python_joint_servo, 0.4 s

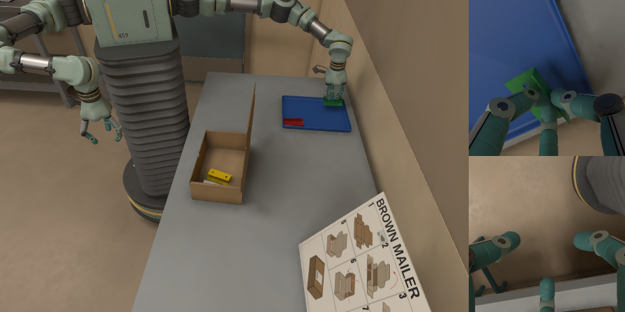R joints 96 35 -105 114 -118 93 114, 443 -139 141, 0 0 -100, -45 90 0, 64, tips 0 -40 147, 34 20 146, -34 20 147. L joints 65 82 -87 52 -109 80 109, 321 772 57, -2 12 -99, -95 31 5, 0, tips 0 13 144, 5 0 145, -4 0 145. Torso joints 387. Base. Camera 1266 93 802, -68 17 -72, 24 97 0
right.servo_j([1.677, 0.608, -1.824, 1.994, -2.061, 1.626, 1.998])
right.gripper.move(0.064)
right.move_thumb(0.000, -0.040, 0.147)
right.move_index(0.034, 0.020, 0.146)
right.move_middle(-0.034, 0.020, 0.147)
left.servo_j([1.130, 1.435, -1.510, 0.902, -1.895, 1.405, 1.898])
left.gripper.move(0.000)
left.move_thumb(0.000, 0.013, 0.144)
left.move_index(0.005, 0.000, 0.145)
left.move_middle(-0.004, 0.000, 0.145)
torso.move(0.387)
base.move(0.000, 0.000, 0.000)

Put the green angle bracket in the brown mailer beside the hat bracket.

right.move_index(0.035, 0.020, 0.147)
left.servo_j([1.252, 1.666, -1.425, 1.444, -2.088, 1.596, 1.669])
left.gripper.move(0.040)
left.move_thumb(0.000, -0.013, 0.127)
left.move_index(-0.030, 0.017, 0.110)
left.move_middle(0.032, 0.018, 0.108)
